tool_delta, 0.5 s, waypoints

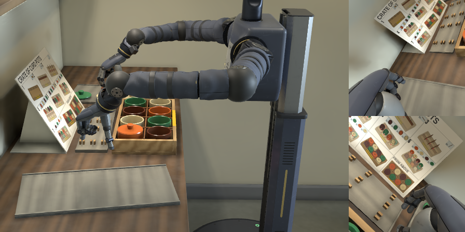R -246 655 1978, 0 100 0, -98 0 -19, 30, tips 15 24 125, 24 69 125, 6 69 126, -10 40 66, -21 39 60. L -213 611 1337, 0 100 0, 83 0 -56, 66, tips 15 9 124, 15 -102 125, 6 -44 74, -10 -40 66, -21 -39 60. Base. Camera 762, 1 37 93, 100 -2 0

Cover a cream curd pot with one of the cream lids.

R385511522500500500501t500500500i500500500m500500500r500500499l500500500 L500500500500500500501t500501500i500500500m500500500r500500500l500500499 B500500500
